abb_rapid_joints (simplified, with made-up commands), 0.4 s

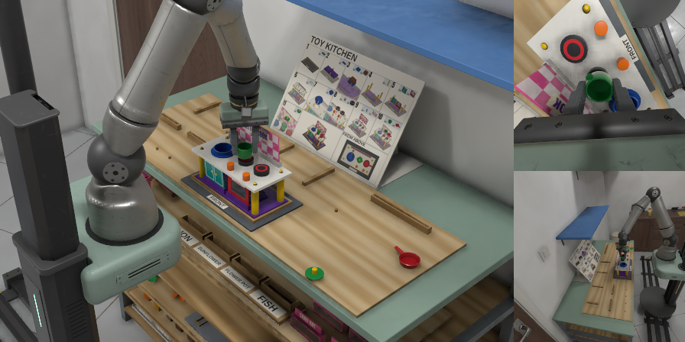R joints 33 24 48 129 -29 38 -24, 415 59 149, 0 0 -100, -87 49 0, 39. Torso joints 549. Base. Camera -540 -1154 1094, 53 65 -55, 77 -64 0
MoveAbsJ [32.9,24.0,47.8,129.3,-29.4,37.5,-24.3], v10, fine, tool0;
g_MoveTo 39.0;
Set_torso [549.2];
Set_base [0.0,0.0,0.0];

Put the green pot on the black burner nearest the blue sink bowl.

MoveAbsJ [32.4,24.4,47.2,129.3,-30.0,37.1,-23.9], v10, fine, tool0;
g_MoveTo 29.0;
Set_base [0.1,0.1,0.0];
